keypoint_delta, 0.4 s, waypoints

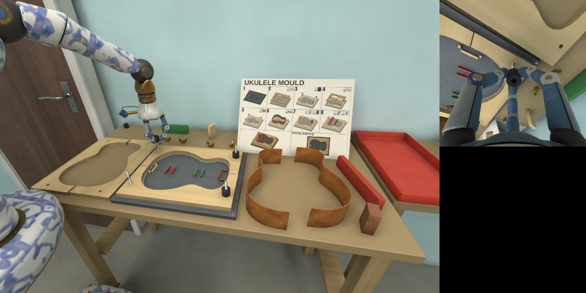R -268 373 710, -3 100 1, 21 -1 98, 19, tips 0 -16 147, 16 10 146, -16 9 146. Base. Camera 463, -2 51 86, 100 4 0

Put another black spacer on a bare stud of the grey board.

R499510499504501516498501486t500509496i488492494m509495496 B500500500
